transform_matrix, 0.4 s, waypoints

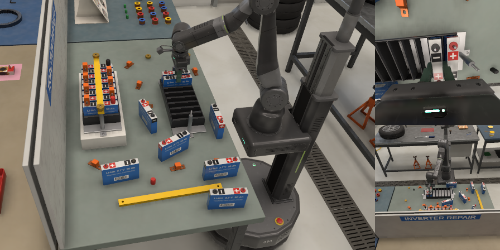R 440 -199 83, 0 -2 -100, 1 -100 2, 26. Base. Camera 765 1121 1067, -21 -70 -68, -97 21 8
matrix: 1.000 0.011 0.003 0.440 0.011 -1.000 -0.023 -0.199 0.003 0.023 -1.000 0.083; gripper: 0.026
base: 0.000 0.000 0.000

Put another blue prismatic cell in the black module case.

matrix: 1.000 0.011 0.003 0.440 0.011 -1.000 -0.025 -0.198 0.002 0.025 -1.000 0.082; gripper: 0.041
